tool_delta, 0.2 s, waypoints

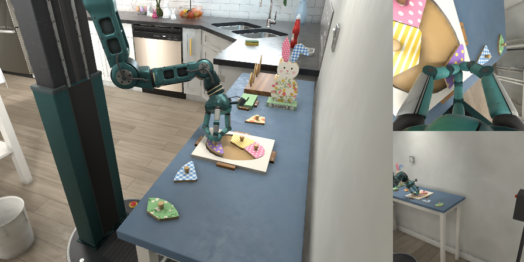R 68 487 784, -9 72 -68, -90 -36 -25, 2, tips 0 -6 148, 10 6 152, -9 5 150. Base. Camera 536, 0 51 86, 100 -1 0

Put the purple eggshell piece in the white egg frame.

R496498505499502499508t500513492i475485480m522487483
